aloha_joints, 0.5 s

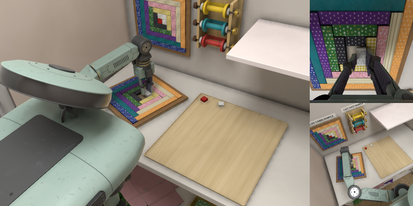R joints -67 104 82 83 77 99 -90, 743 232 44, 1 0 -100, 95 -31 0, 24. Torso joints 495. Base. Camera -198 -526 939, 62 47 -63, 56 -82 -6
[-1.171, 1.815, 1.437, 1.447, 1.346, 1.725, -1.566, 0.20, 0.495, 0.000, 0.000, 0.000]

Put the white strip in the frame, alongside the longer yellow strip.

[-1.163, 1.811, 1.443, 1.443, 1.351, 1.720, -1.566, 0.11, 0.495, 0.000, 0.000, 0.000]
